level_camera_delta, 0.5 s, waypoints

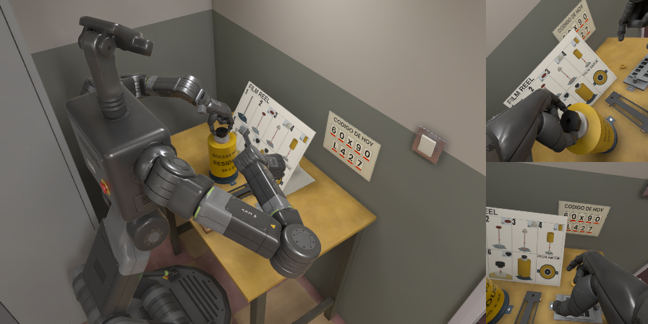R 78 885 932, -17 87 46, 94 1 33, 44, tips 15 7 125, 15 87 126, 7 43 74, -10 40 66, -21 39 59. L -81 874 1130, 0 100 0, -94 0 -33, 24, tips 15 -20 124, 15 -73 125, 6 -44 69, -10 -41 61, -21 -40 56. Base. Camera 1097, 0 67 74, 100 0 0

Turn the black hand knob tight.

R500500500500500500501t500500500i500500500m500500500r500500499l500500500 L499501500499564500485t502477494i504526493m500500495r500499495l500499497 B500500500
